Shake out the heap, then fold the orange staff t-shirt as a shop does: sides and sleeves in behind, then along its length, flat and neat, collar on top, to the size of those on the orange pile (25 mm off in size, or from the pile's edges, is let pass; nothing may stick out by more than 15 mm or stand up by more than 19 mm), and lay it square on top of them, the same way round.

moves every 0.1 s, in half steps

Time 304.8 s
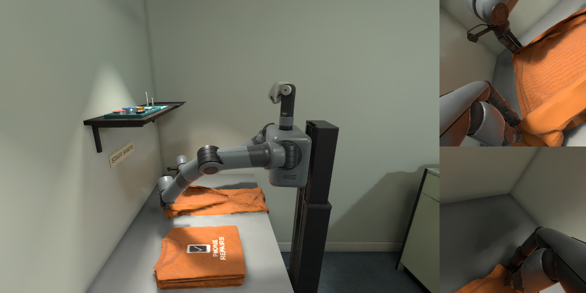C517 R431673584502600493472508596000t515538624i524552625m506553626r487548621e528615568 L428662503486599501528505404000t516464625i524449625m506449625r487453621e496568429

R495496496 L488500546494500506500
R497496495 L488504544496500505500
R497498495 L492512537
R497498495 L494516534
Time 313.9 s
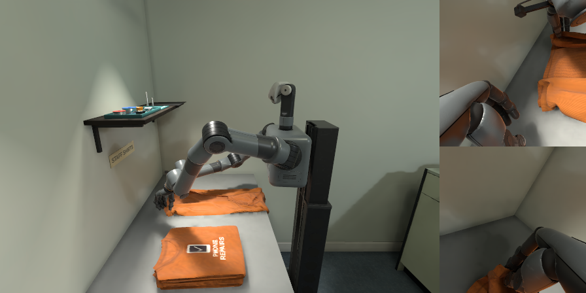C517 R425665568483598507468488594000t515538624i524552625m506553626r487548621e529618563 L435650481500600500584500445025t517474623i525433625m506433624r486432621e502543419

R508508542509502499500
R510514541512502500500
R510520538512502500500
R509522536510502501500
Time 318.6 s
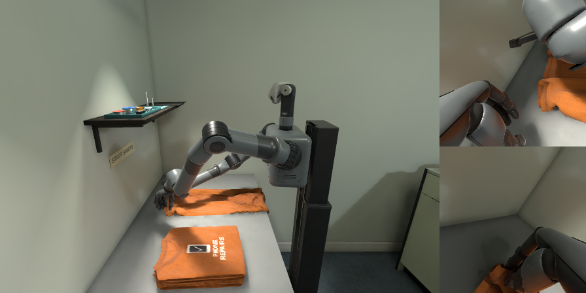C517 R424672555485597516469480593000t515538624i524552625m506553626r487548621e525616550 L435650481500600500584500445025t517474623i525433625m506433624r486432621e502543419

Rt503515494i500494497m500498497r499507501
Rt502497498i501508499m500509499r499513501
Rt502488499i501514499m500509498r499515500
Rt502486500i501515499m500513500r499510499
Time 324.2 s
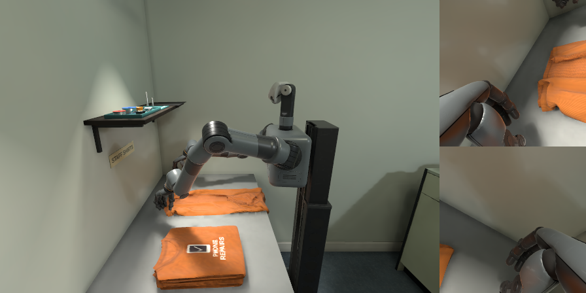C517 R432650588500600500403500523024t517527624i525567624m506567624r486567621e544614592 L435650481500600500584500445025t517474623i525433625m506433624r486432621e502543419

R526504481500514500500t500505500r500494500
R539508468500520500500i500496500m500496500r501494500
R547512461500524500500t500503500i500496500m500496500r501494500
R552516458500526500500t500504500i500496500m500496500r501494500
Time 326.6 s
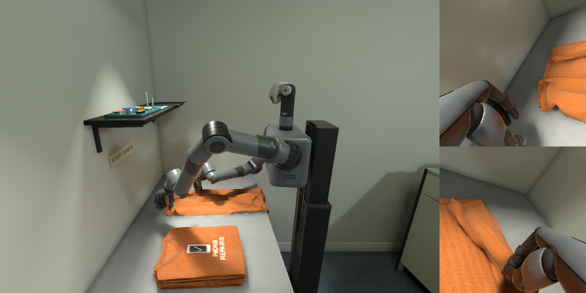C517 R467673557500600500440500580000t516546622i524552625m506552624r487547621e563636576 L435650481500600500584500445025t517474623i525433625m506433624r486432621e502543419

R500502488
R499504487
R500504484
R500502484
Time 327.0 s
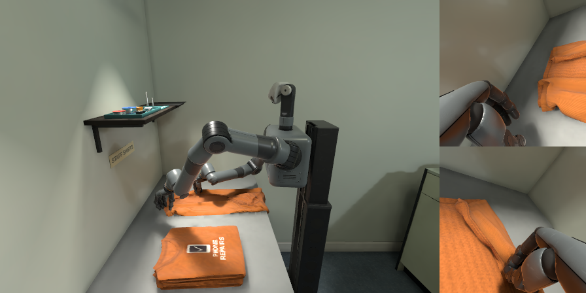C517 R467674554500600500440500580000t516546622i524552625m506552624r487547621e562637575 L435650481500600500584500445025t517474623i525433625m506433624r486432621e502543419

R501502486
R502502487
R501502490
R499502491
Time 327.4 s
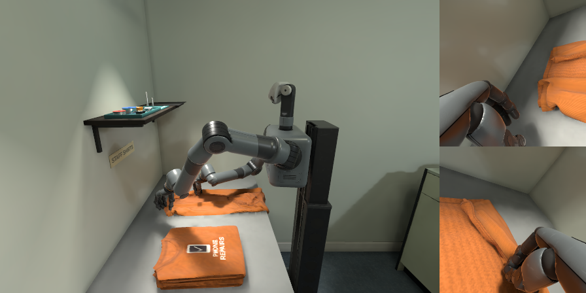C517 R467674552500600500440500580000t516546622i524552625m506552624r487547621e562637573 L435650481500600500584500445025t517474623i525433625m506433624r486432621e502543419

hold
R501500497t504519492i499486494m500494497r500504500
Rt502510495i499491496m500497498
Rt501502498i500496498m500499499
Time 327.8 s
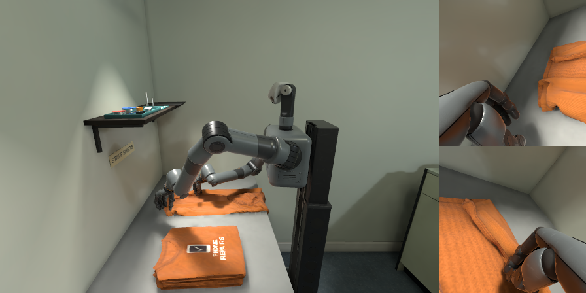C517 R467674551500600500440500580000t515545622i524552625m506552624r487551621e561637573 L435650481500600500584500445025t517474623i525433625m506433624r486432621e502543419

Rt501499499i500499499m500501500
R500490500t501497500i500501500m500503501r500503500
R500472500t500487501i501511502m500512502r499508500e490492506
R498456501502498499500t500475502i502521502m500524503r498519501
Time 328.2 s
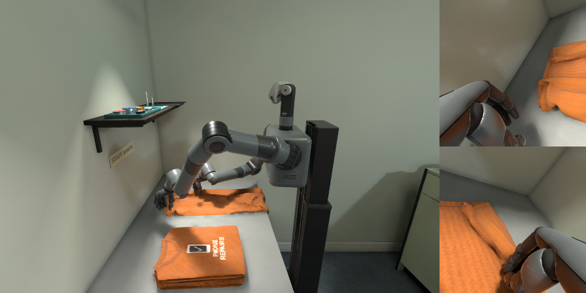C517 R467670551500600500440500580006t516537623i524558626m506559625r487556621e561636573 L435650481500600500584500445025t517474623i525433625m506433624r486432621e502543419

R495452503502494499500t500472501i503529501m500525501r498522501
R489458504500486500500i502519499m500516499r499516500
R483468507500478500500t500490499m500508498r499508499
R476474514500472500500r499507499
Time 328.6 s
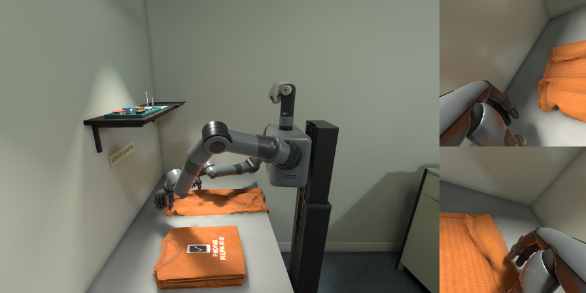C517 R464662552500600501430500572051t516513623i527581626m506580625r485575621e558634576 L435650481500600500584500445025t517474623i525433625m506433624r486432621e502543419

R469478518500470500500t501500500i500500499
R464482521500472500500
R460486523500472500500m500499500
R457486522500472500500
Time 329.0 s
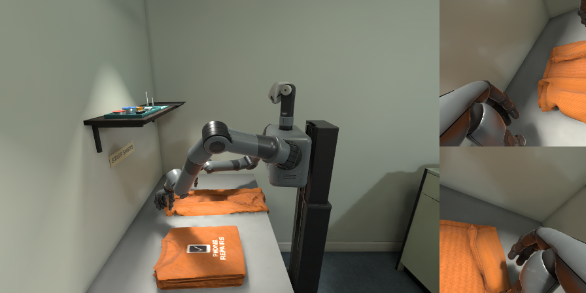C517 R456658557501600501416500555051t517513623i527580625m506581625r484580621e556630582 L435650481500600500584500445025t517474623i525433625m506433624r486432621e502543419

R456488523498472501500
R456492521498472501500e482476524
R459494517501470502500
R460496511501470502500
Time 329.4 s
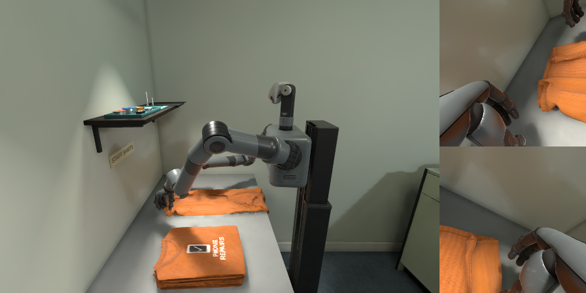C517 R446657561501600501406500535051t517513623i527580625m506580625r484580621e551625586 L435650481500600500584500445025t517474623i525433625m506433624r486432621e502544419

R463498508499472498500
R464500505499472498500
R464498505499472498500
R465500507501472497500
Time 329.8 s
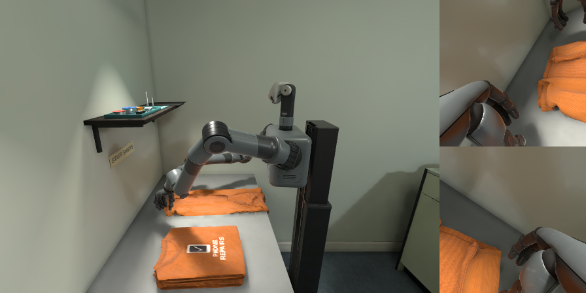C517 R438657562503600500401503514051t517513623i527580625m506580625r484580621e546621587 L435650481500600500584500445025t517474623i525433625m506433624r486432621e502543419

R465500507501472497500
R465500504498472497500
R464498502498472497500
R465498499501472497500
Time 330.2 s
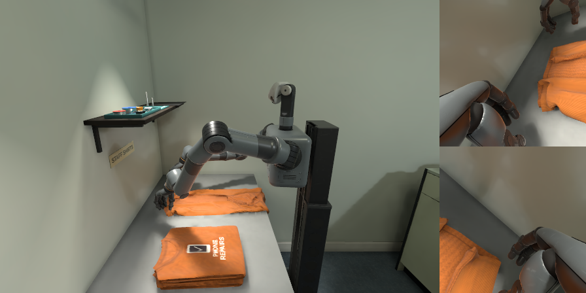C517 R430657563506600501400506492051t517513623i527580625m506580625r484580621e539615587 L435650481500600500584500445025t517474623i525433625m506433624r486432621e502543419

R468500500501476497500
R472500500499480498500
R481498499500484500500
R488498500500490500500
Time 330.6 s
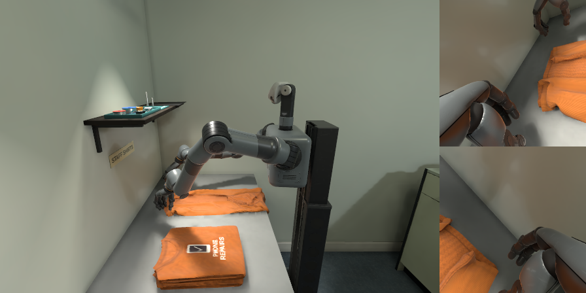C517 R425657563507600502403508478051t517513623i527580625m506580625r484580621e533611584 L434650481500600500584500445025t517474623i525433625m506433624r486432621e502543419

R496498500500496500500
hold
hold
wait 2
R516502500500506500500t500505500i500495500m500495500r500495500 L499500505500496500500t500496500i500505500m500505500r500505500
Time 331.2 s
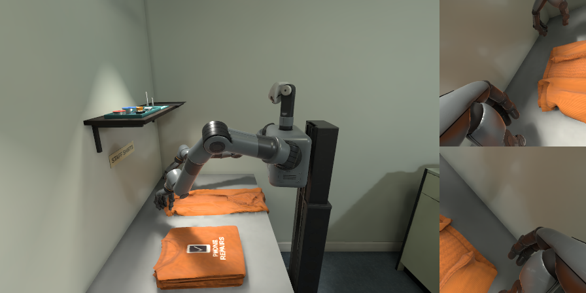C517 R424657563507600502403507477051t517513623i527580625m506580625r484580621e532610584 L435650481500600500584500445025t517474623i525433625m506433624r486432621e502543419

R534502499499512503500 L496502514500494500500
R550502499500518504500t500505500i500495500m500495500r500495500 L493504520501492502500i500505500r500505500
R560502500500524504500t500504500i500495500m500495500r500495500 L493506525499490503500t500497500i500505500m500505500r500505500
R565506497499526505500t500504500i500495500m500494500r500495500 L494510529500488500500t500497500i500505500m500505500r500505500e491510524
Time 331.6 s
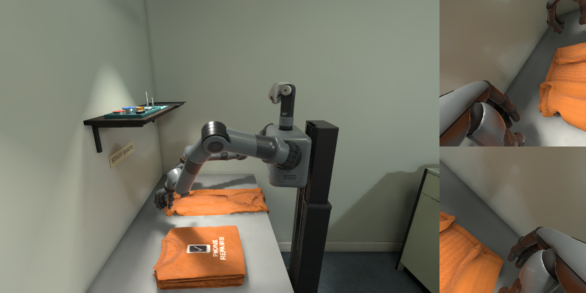C517 R434657563505600501401505490040t517518623i526575625m506574625r485574621e542616589 L433651485500600500587500450015t517470623i525438625m506439624r486438621e501544423

R563506498498524504500i500495500m500494500r500495500 L491512528500488500500t500497500i499505500m500505500r500505500e490516519
R563508498499524503500t500503500i500495500m500494500r500495500 L491514528500488500500t500497500i499506500m500505500r500505500e489522518
R563510498499526503500t500503500i500495500m500494500r500495500 L492516530498488501500t500497500i499506500m500505500r500505500e489526518
R565510497499526503500t500504500i500495500m500494500r500494500 L493516532499488503500t500496500i499506499m500505500r500505500e489528518
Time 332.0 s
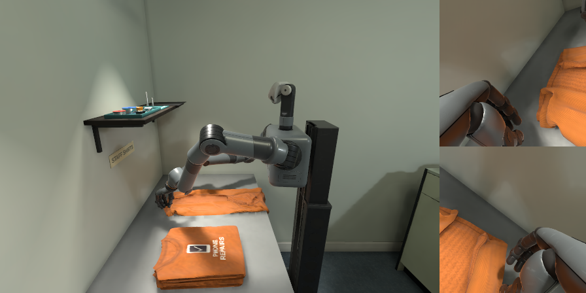C517 R448659562501600500400501509029t517522623i525568625m506566625r486568621e556623592 L431654491500600500591500458005t517466623i524445625m506445625r487444621e498549428

R567512496501526502500t500504500i500495500m500494500r500495500 L493518536501486502500t500496500m500504500r500504500e489534518
R570516497500526500500t500504500i500495500m500494500r500494500 L491518540500484500500t500496500i500502500e490538519
R571522496499526498500t500504500i500495500m500494500r500494500 L492524542500482500500t500496500e489546525
R560526495499526498500t500504500i500495500m500494500r501494500 L492528535500482500500t500496500e491546524
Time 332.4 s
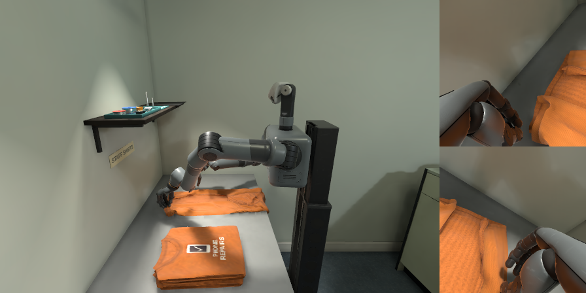C517 R464662562499600500404499529018t517527623i525562625m506559625r486561621e569629592 L430659500500600500595500470000t517462623i524448625m506449625r487448621e496557433

R540530498501524497500t500504500i499495500m500494500r501494500 L493530525498484501500t500496500
R520538498501514497500t500505500i499495500m500494500r501494500 L495534515t500497499i500503499m500501499
R505544497t500505500i499494500r501494500 L495536507501498502500t501489496i499507497m500503498
R500540500500500500500t500505500i499494500e504504500 L497532502t502487495i499509496m500504498
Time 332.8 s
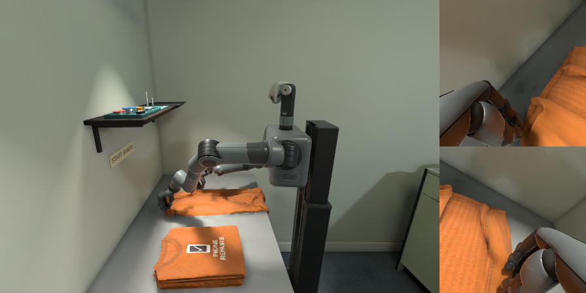C517 R469670561500600500408500540006t517532623i524556625m506552625r487554621e573632589 L428666504500600500597500477000t517460623i524449625m506450624r487448621e495565437

R500532500t500505500i499494499m500498499e503502501 L498524501t501496499i500503499m500501500
R500518500t500505500i499494499m500495499r500495499e502500499 L501514502t501498499i500502499
Rt500505500i500495499 L500502500
Rt500505500m500497500 Lt501494498i499506498m500503499r500504500
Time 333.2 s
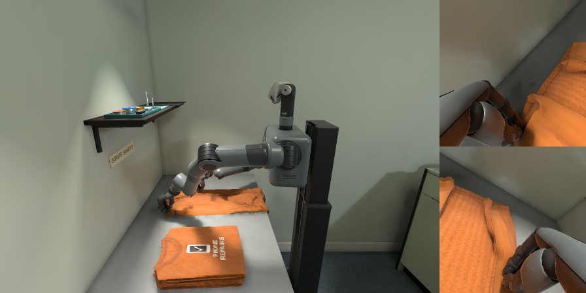C517 R469674561500600500408500539000t517537624i524550625m506548624r487549621e574632589 L428670504500600500597500477000t516460623i524449625m506450624r487448621e495568438

Rt500506500r500499500 Lt502484494i499512496m500506498
Rt500507499 Lt504475489i499517493m500508496
R502500499t500507499
R500500496i500498499 Lt504476489i499516493
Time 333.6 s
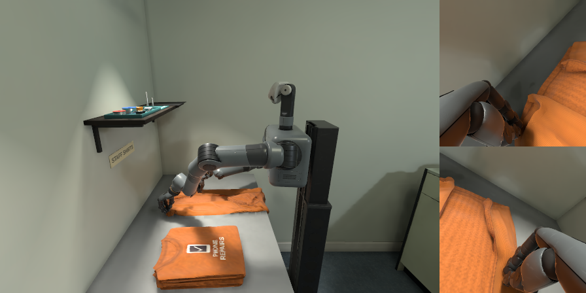C517 R469674561500600500408500539000t516539624i524550625m506548625r487548621e574632589 L428670504500600500597500477000t516458622i524451625m506451624r487452621e495568438

R499500491t501513496i499493498m500496498
R500500488t503522491i499487495m500493496 Lt504481491i499511494m500504497r500496500
R502502487t504529486i499483492m500491495 Lt502493497i500503498m500500499
R501502486500502500500 Lt501496498i500502499m500499500
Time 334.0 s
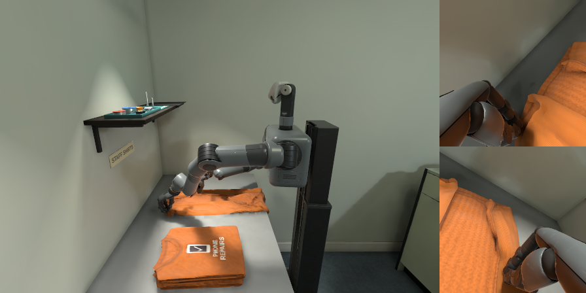C517 R469674559500600500408500540000t516543624i524550625m506548625r487548621e573632588 L428670504500600500597500477000t516457622i524449625m506450624r487450621e495568438

R501502486 Lt501501500i500500499m500499501
R501500486 Lt500501500i500501500
R502500487
R500502488 Li500501500
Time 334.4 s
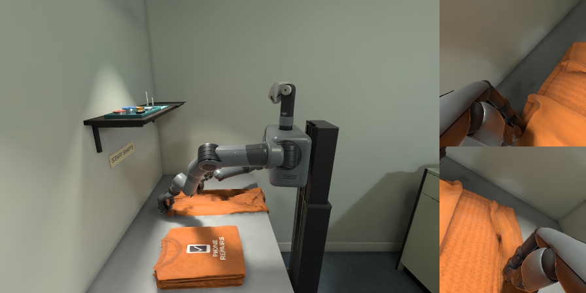C517 R469675556500600500408500540000t516544623i524551625m506548625r487548621e573633586 L428670504500600500597500477000t516459622i524448625m506449625r487448621e495568438

R501502490
R500500493 Li500501499m500500499
R500500496
Lt500498499
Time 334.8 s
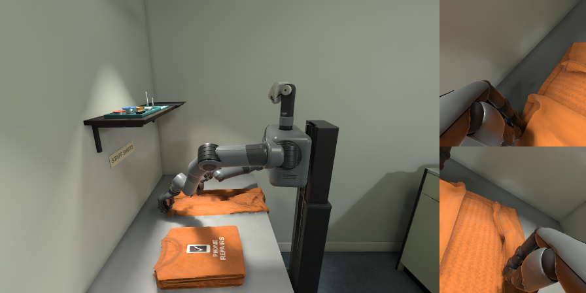C517 R469675554500600500408500540000t516544623i524551625m506548625r487548621e572634585 L428669504500600500597500477000t516459622i524448625m506449624r487448621e495568438

Lm500501500
Li500502500
Lt501499500
hold
Li500502499
Lt500498500
hold
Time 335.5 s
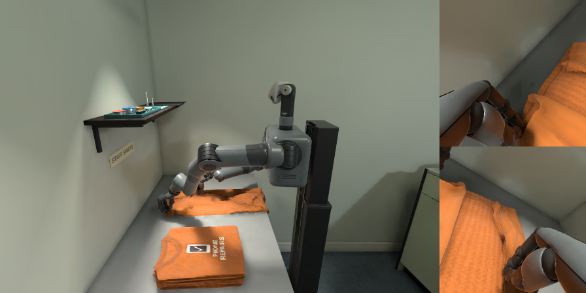C517 R469675554500600500408500540000t516544623i524551625m506548625r487548621e572634585 L428670504500600500597500477000t516459623i524448625m506450624r487448621e495568438

hold
hold
hold
Lt501498499
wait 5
R501480497t504521490i499487494m500495496r500503501 L501502502
R501460497500498500500t502501498i500504500m500506499r499511502 L501506502
R497450499501494502500t501481501i502522501m500527502r498527501 L500508504t501497500i500505499m500503499r500504500
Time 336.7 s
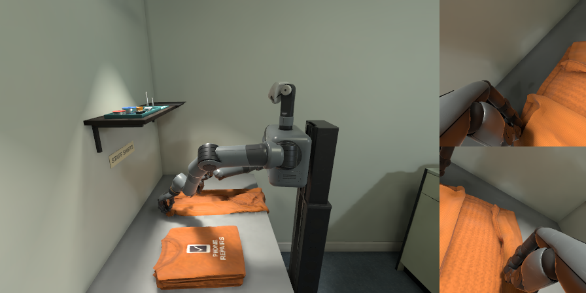C517 R469671554500600500408500540000t516543623i524552625m506550624r487551622e572633586 L428670504500600500597500477000t516459622i524448625m506449625r487448621e495569438

R490450503500490500500t501475501i503527500m500532502r497529500 L500506504t502488497i499511497m500505498
R475454512500486500500t500473501i502524500m500523500r498520499 L502504503t503479492i499516494m500508497
R456462521500480500500t500483500m500510498r499510499 L501504502t504474488i499518492m500509496
R440472528502476499500e456470523 L499504503
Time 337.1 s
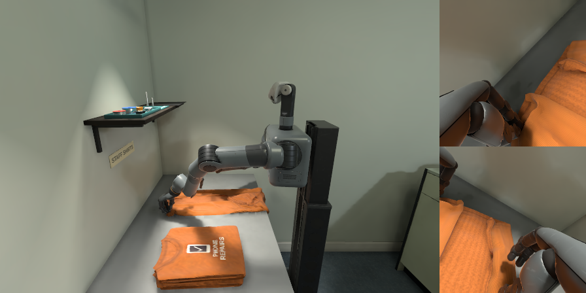C517 R464661556500600500404500530046t517517624i526579625m506579625r485579622e567630589 L428671505500600500597500477000t515458623i524451625m506451625r487452621e495570439

R427474533500476500500e448466521
R424480532500476500500 L498502501
R427486530500476500500 L500502500
R432490526500474500500
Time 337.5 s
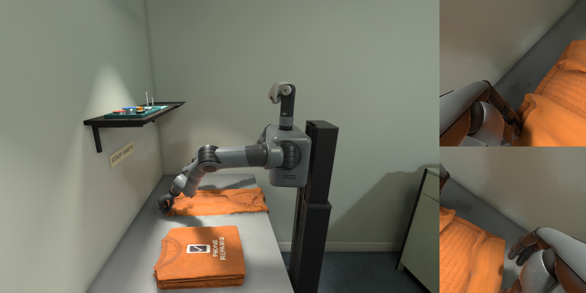C517 R448657563501600500401501511050t517514624i527580625m506580625r484580621e555623592 L428672505500600500597500477000t515457622i524451625m506451625r487452621e495570439

R436492521501474497500 L502502499
R438494520501472495500 L500502500499498498500
R437496518500472496500 L500502500
R440498516501476497500 L500502500500500500500
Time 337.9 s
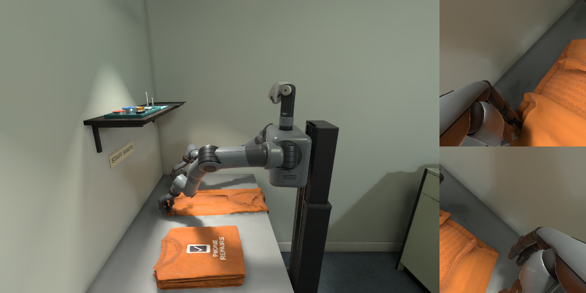C517 R434656568504600501401505490050t517514624i527580625m506580625r484580621e543615591 L428672505500600500597500477000t515457622i524451624m506451625r487452621e495570440

R448498514501478497500
R461498509501482497500
R472498504502488499500
R486498504500494500500 L500500500
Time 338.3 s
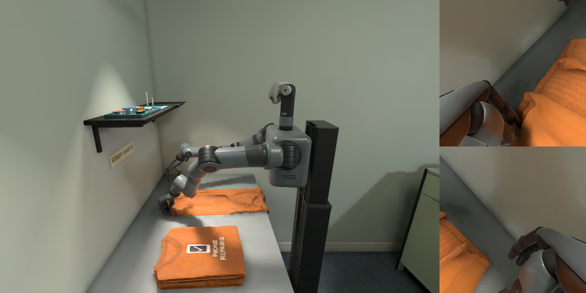C517 R425655570507600502403507477050t517514624i527580625m506580625r484580621e533609586 L428673505500600500597500477000t515457622i524451624m506451625r487452621e495571440

hold
hold
hold
hold
